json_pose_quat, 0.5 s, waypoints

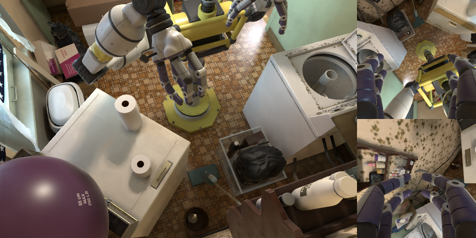R 690 -336 668, 76 16 -63, -55 -37 -75, 32, tips 29 -29 235, 29 28 234, -29 29 235, -29 -28 234. L 395 84 607, 0 0 -100, -48 -87 0, 202, tips 29 117 235, 29 -117 235, -29 -117 235, -29 117 235. Camera 1101 -515 1452, -39 13 -91, 31 95 0
{"right": {"position": [0.690, -0.336, 0.668], "rotation": [0.296, -0.768, 0.475, -0.311], "gripper": 0.032, "thumb": [0.029, -0.029, 0.235], "index": [0.029, 0.028, 0.234], "middle": [-0.029, 0.029, 0.235], "ring": [-0.029, -0.028, 0.234]}, "left": {"position": [0.395, 0.084, 0.607], "rotation": [0.001, -0.968, 0.250, 0.000], "gripper": 0.202, "thumb": [0.029, 0.117, 0.235], "index": [0.029, -0.117, 0.235], "middle": [-0.029, -0.117, 0.235], "ring": [-0.029, 0.117, 0.235]}}

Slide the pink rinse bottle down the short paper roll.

{"right": {"position": [0.789, -0.253, 0.653], "rotation": [0.205, -0.820, 0.351, -0.403], "gripper": 0.033, "thumb": [0.029, -0.030, 0.234], "index": [0.029, 0.029, 0.234], "middle": [-0.029, 0.028, 0.234], "ring": [-0.029, -0.029, 0.235]}, "left": {"rotation": [-0.001, -0.968, 0.250, 0.000]}}
